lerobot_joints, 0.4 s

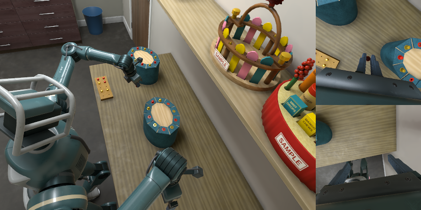R joints -14 140 38 92 -41 100 -151, 385 -288 413, 0 0 -100, 0 -100 0, 110. L joints 122 67 -111 108 -92 84 -121, 481 355 218, 31 11 -94, 33 -94 0, 13. Torso joints 345. Base. Camera 263 -437 1080, 26 56 -79, 94 -33 7
{"right_j1.pos": -13.8, "right_j2.pos": 139.7, "right_j3.pos": 37.7, "right_j4.pos": 91.6, "right_j5.pos": -40.8, "right_j6.pos": 100.1, "right_j7.pos": -150.5, "right_grip.pos": 100, "left_j1.pos": 122.0, "left_j2.pos": 66.7, "left_j3.pos": -111.4, "left_j4.pos": 107.8, "left_j5.pos": -92.4, "left_j6.pos": 84.2, "left_j7.pos": -121.1, "left_grip.pos": 12, "t1.pos": 344.9, "forward.pos": 0.0, "left.pos": 0.0, "turn_left.pos": 0.0}

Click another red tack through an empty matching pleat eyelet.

{"right_j1.pos": -13.8, "right_j2.pos": 139.6, "right_j3.pos": 37.7, "right_j4.pos": 91.7, "right_j5.pos": -40.8, "right_j6.pos": 100.0, "right_j7.pos": -150.5, "right_grip.pos": 100, "left_j1.pos": 116.9, "left_j2.pos": 49.1, "left_j3.pos": -110.0, "left_j4.pos": 94.2, "left_j5.pos": -88.9, "left_j6.pos": 78.2, "left_j7.pos": -124.8, "left_grip.pos": 0, "t1.pos": 345.8, "forward.pos": 0.2, "left.pos": -0.1, "turn_left.pos": 0.0}
